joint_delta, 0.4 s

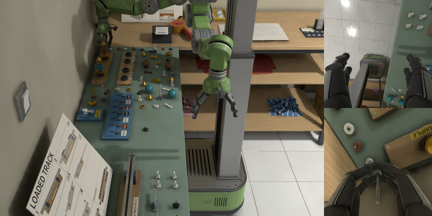R joints 21 25 28 36 145 108 58, 579 -388 33, 0 0 -100, 40 92 0, 0, tips 18 -8 146, 18 6 146, -18 11 148, -18 -13 148. L joints 94 -31 94 54 112 158 -159, 54 564 210, 0 0 -100, 100 7 0, 126, tips 18 74 147, 18 -74 147, -18 -74 147, -18 74 147. Torso joints 742. Base. Camera 235 1743 1016, 1 -83 -56, -100 0 -1

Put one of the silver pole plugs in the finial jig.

R500478567516454589465501t500502499i500496498m500492497r500508497
